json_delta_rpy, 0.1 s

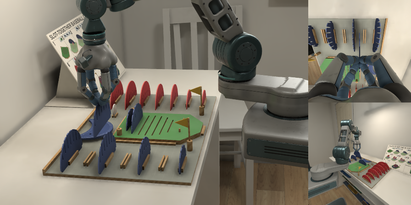R 531 273 932, 0 -1 -100, 84 -55 1, 5, tips 0 -12 156, 12 0 157, 0 12 156, -12 0 156. Base. Camera -162 1407 1426, 39 -84 -36, -91 -41 -5

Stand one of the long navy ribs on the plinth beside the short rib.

{"arm": {"position": {"x": -5.2, "y": -21.7, "z": 5.6}, "rotation": {"roll": -0.1, "pitch": 0.0, "yaw": 0.0}, "grip": 0.00}}
